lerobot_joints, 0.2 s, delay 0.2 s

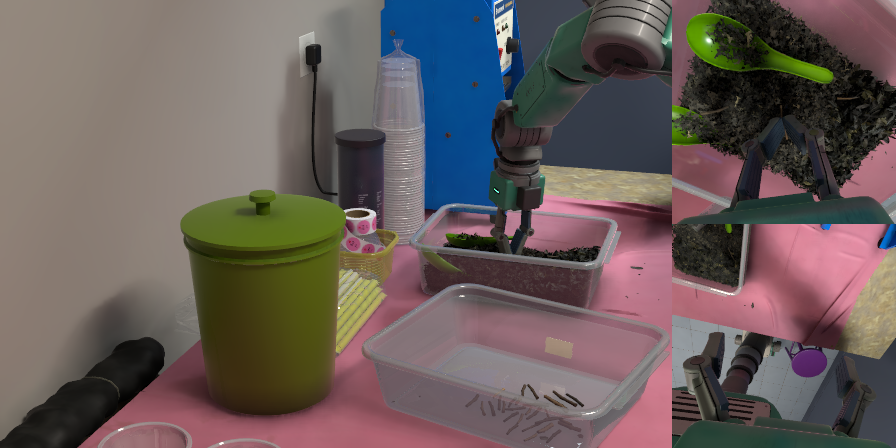R joints 159 19 46 114 -30 -67 55, 366 -131 318, 0 0 -100, 0 -100 0, 116. L joints 117 15 46 95 -64 -49 13, 530 110 61, 7 -8 -99, -76 -65 0, 2. Torso joints 218. Base. Camera 283 1668 645, 31 -89 -32, -95 -32 -2
{"right_j1.pos": 159.4, "right_j2.pos": 18.8, "right_j3.pos": 46.3, "right_j4.pos": 114.1, "right_j5.pos": -30.3, "right_j6.pos": -67.4, "right_j7.pos": 55.0, "right_grip.pos": 100, "left_j1.pos": 116.8, "left_j2.pos": 14.9, "left_j3.pos": 45.8, "left_j4.pos": 95.2, "left_j5.pos": -63.9, "left_j6.pos": -49.0, "left_j7.pos": 12.8, "left_grip.pos": 2, "t1.pos": 217.6, "forward.pos": 0.0, "left.pos": 0.0, "turn_left.pos": 0.0}

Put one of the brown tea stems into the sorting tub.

{"right_j1.pos": 159.4, "right_j2.pos": 18.8, "right_j3.pos": 46.3, "right_j4.pos": 114.0, "right_j5.pos": -30.2, "right_j6.pos": -67.4, "right_j7.pos": 55.0, "right_grip.pos": 100, "left_j1.pos": 123.0, "left_j2.pos": 19.1, "left_j3.pos": 48.6, "left_j4.pos": 97.2, "left_j5.pos": -60.1, "left_j6.pos": -55.2, "left_j7.pos": 9.8, "left_grip.pos": 0, "t1.pos": 217.4, "forward.pos": 0.0, "left.pos": 0.0, "turn_left.pos": 0.0}
